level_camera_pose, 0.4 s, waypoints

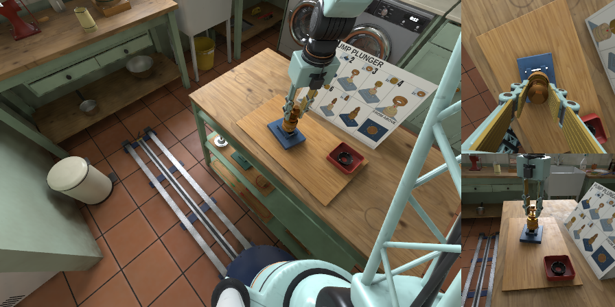R 251 604 532, 0 100 0, 99 0 16, 41. Camera 1578, 0 87 50, 100 0 0
R563651383500600500599500516041

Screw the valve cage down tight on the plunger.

R563651383501600500599499516056
